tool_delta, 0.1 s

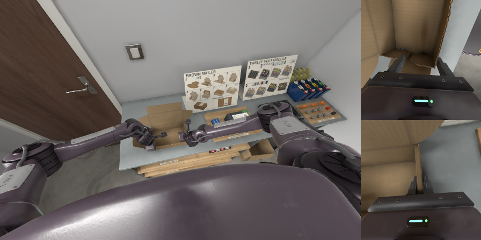R 36 754 366, -10 82 56, 98 0 18, 15. L -175 722 283, -5 97 24, 20 25 -95, 82. Base. Head -12 58. Camera 780, 0 85 53, 100 0 0

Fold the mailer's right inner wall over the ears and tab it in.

R493502510499503499510 L499498504499500500501 B500500500
